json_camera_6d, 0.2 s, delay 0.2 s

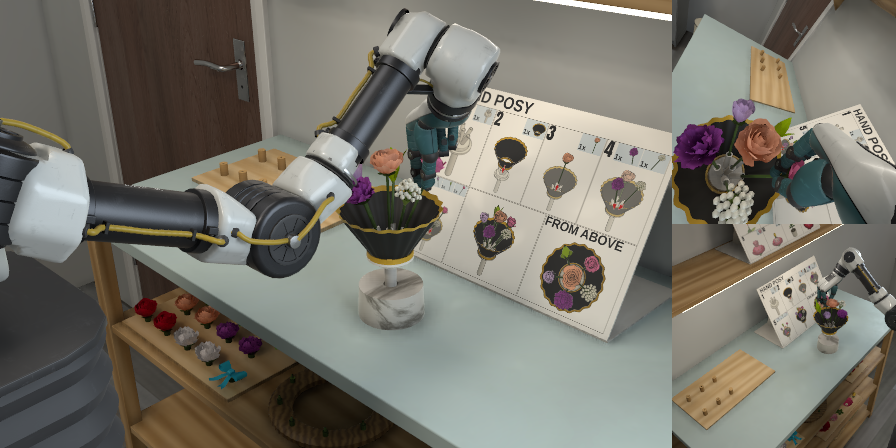R 126 -64 1234, 4 89 45, -22 -43 87, 0, tips 15 40 124, 24 49 125, 6 50 125, -10 41 63, -21 39 56. Base. Camera 702, -5 -90 -44
{"arm": {"position": [0.126, -0.064, 1.234], "rotation": [-0.973, 0.138, -0.183, -0.225, -0.429, 0.875], "gripper": 0.000, "thumb": [0.015, 0.040, 0.124], "index": [0.024, 0.049, 0.125], "middle": [0.006, 0.050, 0.125], "ring": [-0.010, 0.041, 0.063], "little": [-0.021, 0.039, 0.056]}, "base": [0.000, 0.000, 0.000]}

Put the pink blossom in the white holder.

{"arm": {"position": [0.116, -0.053, 1.233], "rotation": [-0.971, 0.200, -0.130, -0.210, -0.459, 0.863], "gripper": 0.000, "thumb": [0.015, 0.042, 0.124], "index": [0.023, 0.049, 0.125], "middle": [0.006, 0.048, 0.125], "ring": [-0.010, 0.041, 0.063], "little": [-0.021, 0.039, 0.057]}, "base": [0.000, 0.000, 0.000]}
